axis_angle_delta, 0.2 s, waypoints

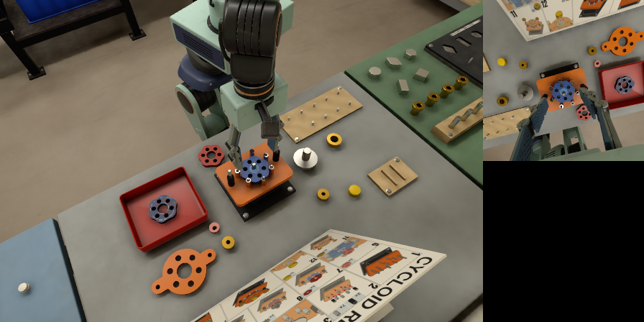R 330 -255 159, 2 0 -100, -27 -96 0, 74. Base. Camera 566 -515 682, -39 36 -85, 73 69 -4

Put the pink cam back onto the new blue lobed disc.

position: 0.0 -2.5 0.4; rotation: 0.07 0.60 0.80 0.5; gripper: 7.3
base: 0.0 0.0 0.0
